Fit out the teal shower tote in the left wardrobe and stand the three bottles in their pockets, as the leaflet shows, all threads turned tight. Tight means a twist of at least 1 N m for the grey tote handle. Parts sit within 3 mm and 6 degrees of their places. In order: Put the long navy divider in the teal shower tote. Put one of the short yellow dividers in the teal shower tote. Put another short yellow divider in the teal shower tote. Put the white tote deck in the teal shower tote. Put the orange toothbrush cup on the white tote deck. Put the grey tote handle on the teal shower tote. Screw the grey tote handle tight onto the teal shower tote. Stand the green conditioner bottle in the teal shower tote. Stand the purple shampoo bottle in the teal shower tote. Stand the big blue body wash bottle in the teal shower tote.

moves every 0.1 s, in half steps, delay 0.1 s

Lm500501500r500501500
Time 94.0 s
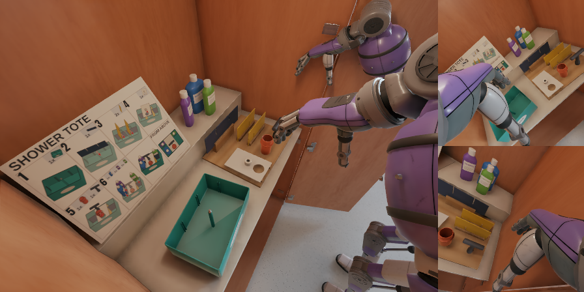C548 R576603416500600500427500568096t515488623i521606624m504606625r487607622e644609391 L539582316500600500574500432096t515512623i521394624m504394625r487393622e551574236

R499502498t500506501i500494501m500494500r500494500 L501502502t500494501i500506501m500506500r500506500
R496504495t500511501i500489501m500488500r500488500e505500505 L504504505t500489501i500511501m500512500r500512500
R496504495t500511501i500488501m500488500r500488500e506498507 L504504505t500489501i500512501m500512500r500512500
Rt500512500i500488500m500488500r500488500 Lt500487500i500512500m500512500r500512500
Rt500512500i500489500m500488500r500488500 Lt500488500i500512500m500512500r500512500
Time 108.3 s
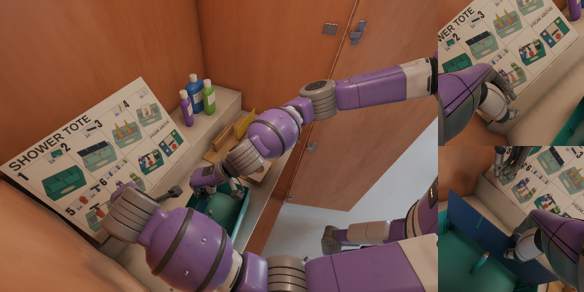C548 R478646325493600497403494523000t515540625i522554627m504553625r488549622e563594370 L439628308494600506569509428016t515468625i521438625m504438625r488437622e520610260

hold
hold
R500498500
R500496500e496490502
R500496500500500498500
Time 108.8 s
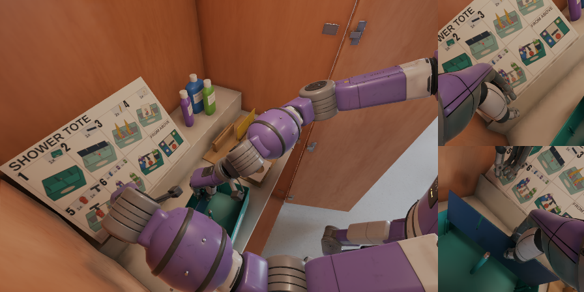C548 R478646325493600497403494523000t515540625i522554627m504553625r488549622e563594370 L439628308494600506569509428016t515468625i521438625m504438625r488437622e520610260

R500498502498500498500
hold
R500502500
R500504498
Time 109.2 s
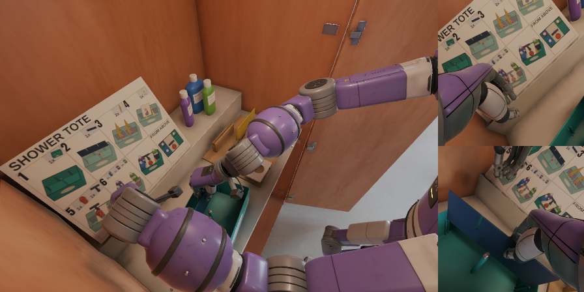C548 R478645325494600496403495523000t515540625i522554627m504553625r488549622e563593370 L439628308494600506569509428016t515468625i521438625m504438625r488437622e520610260

R500504498502500498500
hold
R498500500
hold
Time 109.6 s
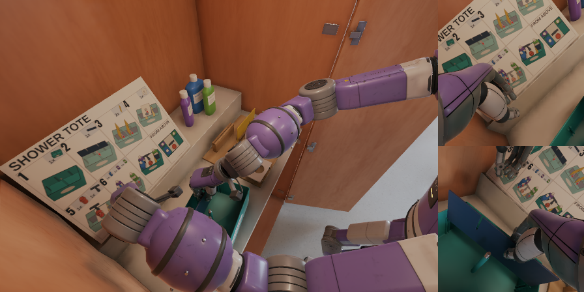C548 R478646325495600497403496523000t515540625i522554627m504553625r488549622e563593369 L439628308494600506569509428016t515468625i521438625m504438625r488437622e520610260

hold
R500520500t500515494i498487495r500497498
R500540500500500502500
R502556502
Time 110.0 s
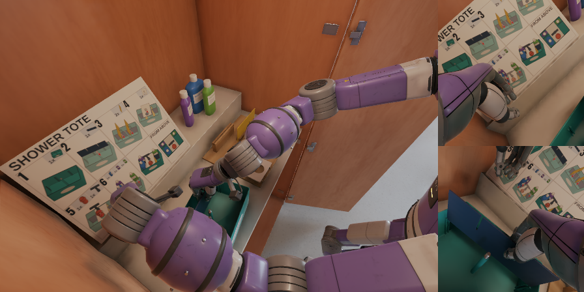C548 R477649325495600497403495523000t515540625i521554626m504553625r487549622e563595368 L439628308494600506569509428016t515468625i521438625m504438625r488437622e520610260

R502554502498500502500
R500546502
R500540502
R500532504
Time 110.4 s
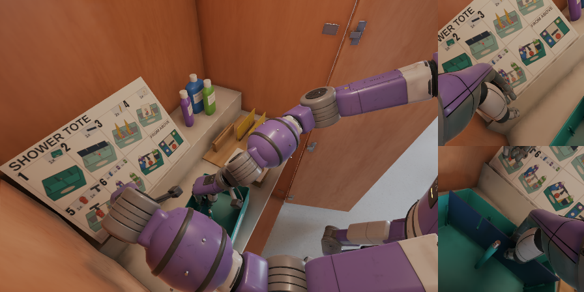C548 R477659325494600496403495523000t515540625i520554626m504553625r487549621e565600366 L439628308494600506569509428016t515468625i521438625m504438625r488437622e520610260

R498526504
R498514504
hold
hold
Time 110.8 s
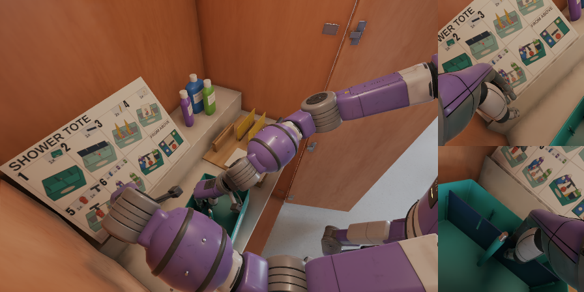C548 R477663326494600496403495523000t515540625i520553626m504553625r487548621e565601365 L440628308494600506569509428016t515468625i521438625m504438625r488437622e520610260

R500502502t500512496i500491497r501498499
Rt500504499i500497499r500499500
Rt500499500i500501500m500501500r500501500
Rt500499500i500501500m500502500r500501500
R500502502t500498500i500502500m500503500r500502500
Rt500498500i499502500m500503500r500503500
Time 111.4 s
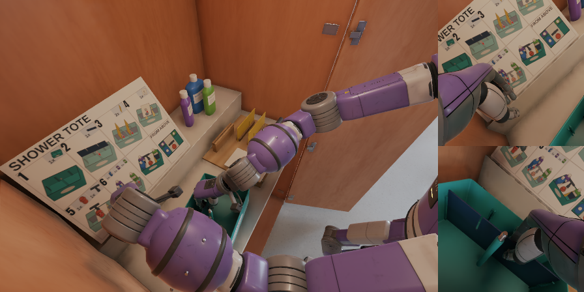C548 R477663326494600497403495523003t515537625i520555626m504554625r487550621e565601365 L439628308494600506569509428016t515468625i521438625m504438625r488437622e520610260

Rt500495499i499507499m500506500r500508500
Rt500494499i500507499m500506500r500508500
Rt500496499i501505499r500509500
Rm500502501
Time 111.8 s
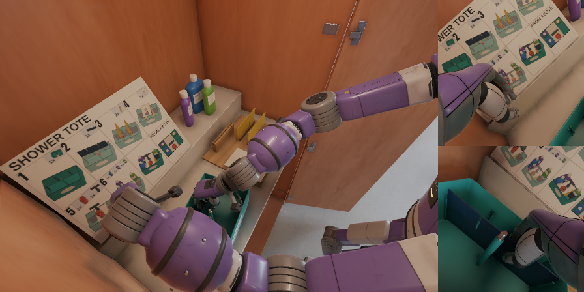C548 R477663326494600497403495523014t515532624i520562625m504559624r487558621e565601365 L440628308494600506569509428016t515468625i521438625m504438625r488437622e520610260

R500496500i501500500m500502501
R498476500t500501500i501499500m500502501
R498450500e491476519
R500422500e488464527
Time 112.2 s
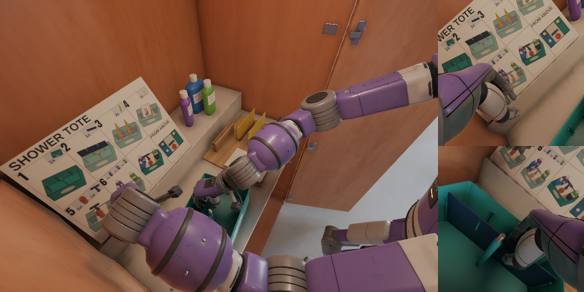C548 R477660326493600496403494523014t515532624i521562625m504561625r487561621e565601365 L439628308494600506569509428016t515468625i521438625m504438625r488437622e520610260

R500406500e486454529
R500400500e482438529
R500400500e481436525
R500418500e487450517
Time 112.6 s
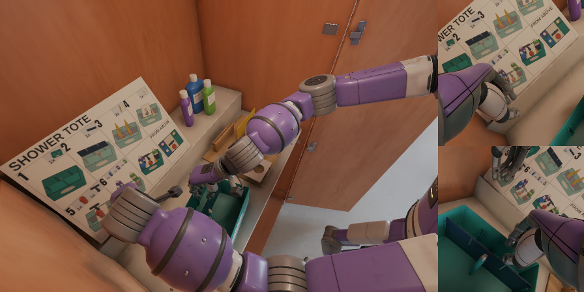C548 R477641326493600497403494523014t515533624i521561625m504562625r487561621e562591371 L439628308494600506569509428016t515468625i521438625m504438625r488437622e520610260

R500442500
R500470500
hold
hold
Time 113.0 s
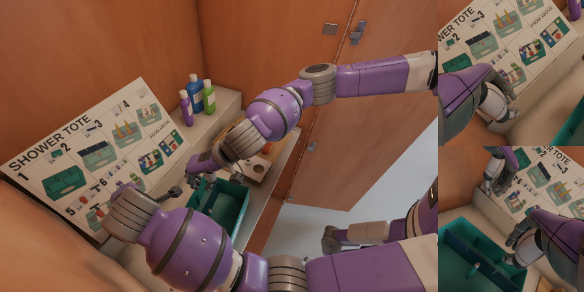C548 R477631326493600496403494523014t515533624i521561625m504562625r487561621e561584374 L439628308494600506569509428016t515468625i521438625m504438625r488437622e520610260

hold
R500500498
R502502494498498500500
R507506484494494498500
R514510473490490497500e508522500
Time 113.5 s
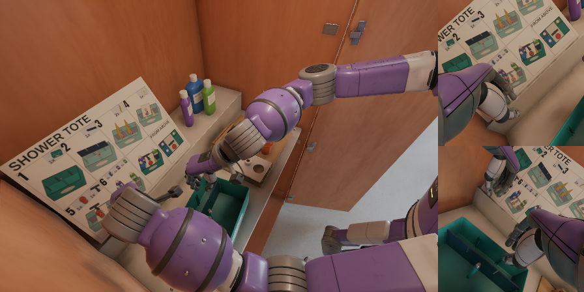C548 R478631325494600495403495522014t515533624i521561625m504562625r487561621e561584374 L439628308494600506569509428016t515468625i521438625m504438625r488437622e520610260

R520512463486486497500e512536497
R525514454480484495500e518546497
R529512448474482496500e522552497
R533506444470480498500e528558496
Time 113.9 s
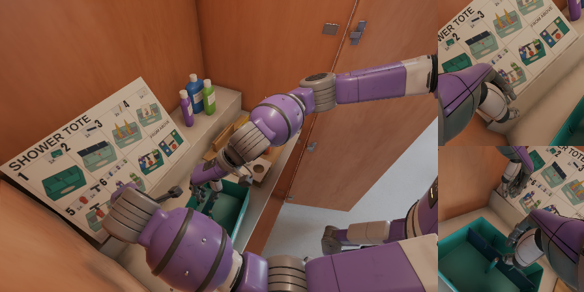C548 R482634317498599484401500513014t515533624i521561625m504562625r487561621e563590373 L439628308494600506569509428016t515468625i521438625m504438625r488437622e520610260

R535504444468478502500e534566494
R535496450466478506500e542570492
R534490460462480508500e549574489
R532486470461484512500e559578485
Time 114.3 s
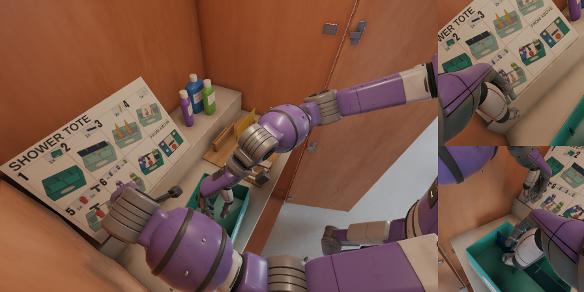C548 R490633304500591458400498495014t515533624i521561625m504562625r487561621e572607371 L439628308494600506569509428016t515468625i521438625m504438625r488437622e520610260

R529484486461488516500e567580480
R528482504461494520500e577580476
R528484526463502522500e587578473
R527488549469508526500e594570471
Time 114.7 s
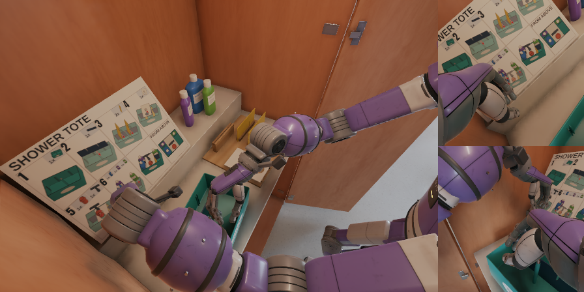C548 R495629302493578437402485492014t515533624i521561625m504562625r487561621e583619368 L439628308494600506569509428016t515468625i521438625m504438625r488437622e520610260

R528498571474516528500e600564466
R533510592480524527500e610558464
R542522606487530525500e614550461
R553532619497534524500e620538459
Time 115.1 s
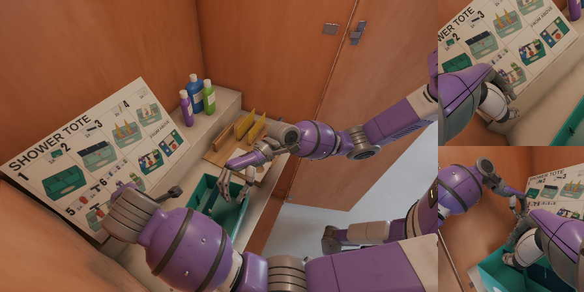C548 R502629320467562429407464511014t515533624i521561625m504562625r487561621e609635360 L439628308494600506569509428016t515468625i521438625m504438625r488437622e520610260

R565542628505538520500e622526457
R578548632513540515500e620514457
R592552635519540511500e622506457
R604550628526538506500e616496459
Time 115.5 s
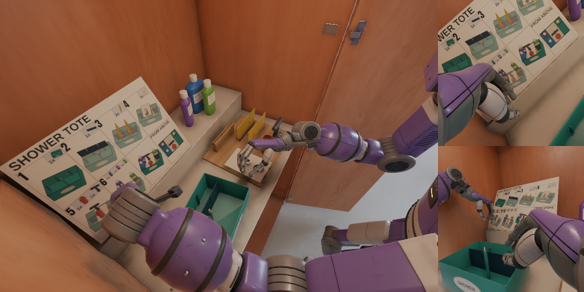C548 R514637344445560443417453530014t515533624i521561625m504562625r487561621e628639353 L439628308494600506569509428016t515468625i521438625m504438625r488437622e520610260

R613548622532538500500e614486459
R619542613536536496500e608476460
R620532601536530494500e598470464
R617524589536526492500e588466469
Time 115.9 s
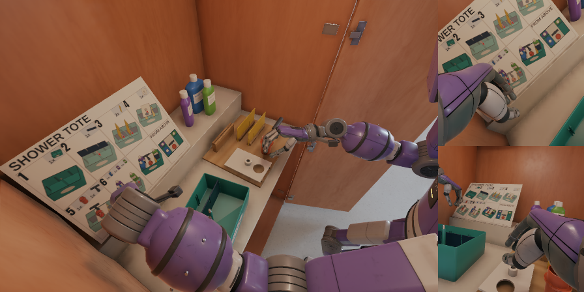C548 R540646372433571477427444538014t515533624i521561625m504562625r487561621e656634343 L439628308494600506569509428016t515468625i521438625m504438625r488437622e520610260

R609516578535522488500e578464471
R600508566535518488500e569462476
R591502557533516488500e561462478
R579498548529512488500e551466481
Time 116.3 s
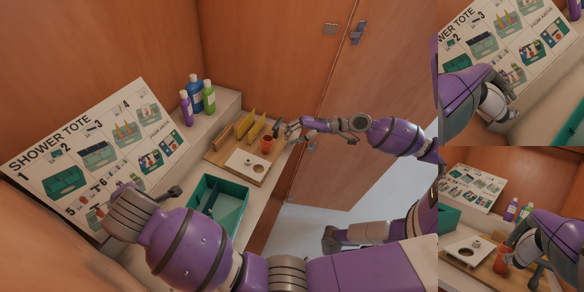C548 R562649387438578505427440534014t515533624i521561625m504562625r487561621e672627338 L439628308494600506569509428016t515468625i521438625m504438625r488437622e520610260

R564494536523508489500e539472486
R550494527520506491500
R535494518514506493500
R523496513510504495500
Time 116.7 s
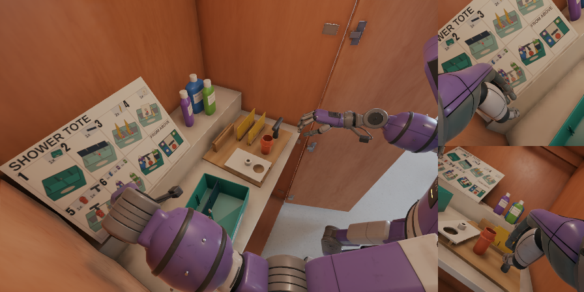C548 R573647394444581519425441529014t515533624i521561625m504562625r487561621e678621336 L440628308494600506569509428016t515468625i521438625m504438625r488437622e520610260

hold
R502500502
hold
hold
L517504521502500498500
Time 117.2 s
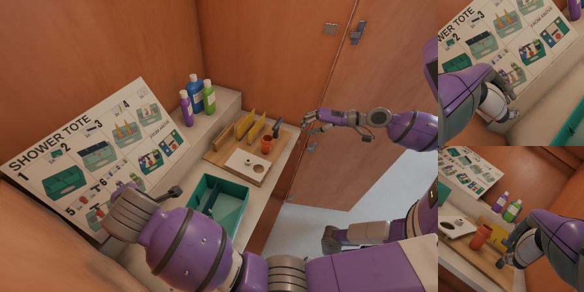C548 R575647395445581521425441529014t515533624i521561625m504562625r487561621e679621336 L439628308494600506569509428016t515468625i521438625m504438625r488437622e520610260

L535508544504500498500
L554512567504500496500
L565514580506498496500
L569516586508498496500
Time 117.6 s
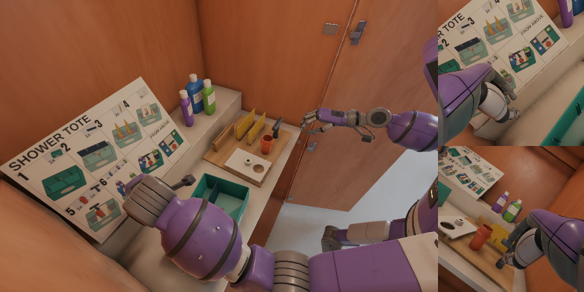C548 R574647395445581521424441529014t515533624i521561625m504562625r487561621e679621336 L449630320496600509570509429016t515468625i521438625m504438625r488437622e525615264

L571516586508500494500
L571516588508500494500
L569514586506500494500e530520534
L571516588506500496500e523516523
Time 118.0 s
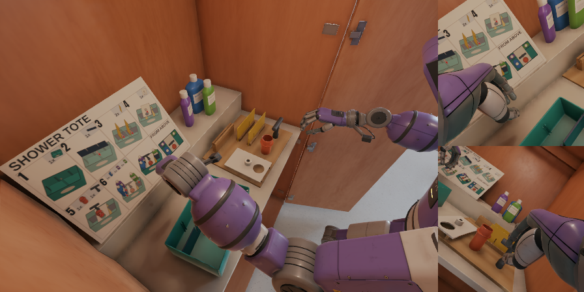C548 R574647395445581521424441529014t515533624i521561625m504562625r487561621e679621336 L462633336499599514571510430016t515468625i521438625m504438625r488437622e530620270

L569514588508500496500e511508509
L569516586508498494500e502502504
L569516586508498494500e500498508
L571516588508500494500e497494512
